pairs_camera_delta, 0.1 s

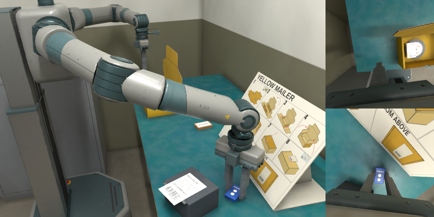R 221 250 827, 5 90 44, 74 26 -62, 35. L -105 -234 1567, 4 90 43, 25 41 -88, 0. Base. Camera 612, -5 -90 -44

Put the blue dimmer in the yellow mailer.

R: position x=-2 y=-33 z=-16 rotation rx=-0.1 ry=+0.1 rz=-0.1 grip=-11 | L: position x=+0 y=+0 z=+0 rotation rx=-0.1 ry=+0.0 rz=+0.0 | base forward=+0 left=+0 turn_left=+0.0
